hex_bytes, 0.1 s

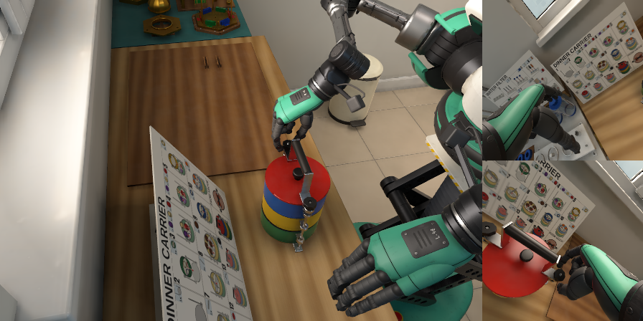R 123 618 617, 1 100 -1, -99 0 -17, 15, tips 5 26 124, 25 68 126, 6 44 71, -10 40 63, -22 41 57. L 195 487 232, 0 100 0, 98 0 18, 96, tips 15 12 123, 21 -106 124, 4 -106 125, -13 -107 122, -28 -104 102. Base. Camera 802, 2 74 67, 100 -2 0

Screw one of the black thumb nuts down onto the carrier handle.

800800800800800800ECE7EC8158008167E5801800800800800800800800800800800800800800800800000800800800800800800800800800800800800800800800800800800
